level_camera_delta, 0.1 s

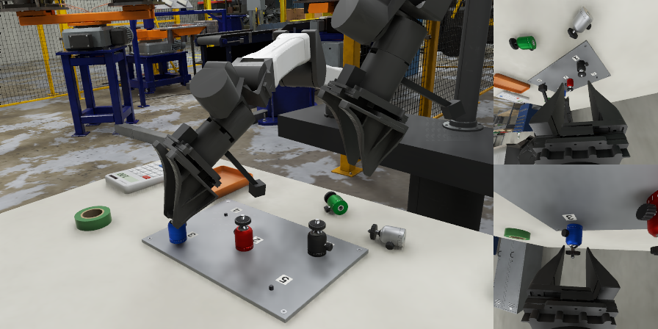R -126 299 600, -70 60 -39, 47 -1 -88, 39. L 158 221 589, -48 87 -12, 25 1 -97, 44. Camera 354, -2 34 94, 100 5 0

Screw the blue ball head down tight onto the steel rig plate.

R507524506505463496507 L500500500500500500500
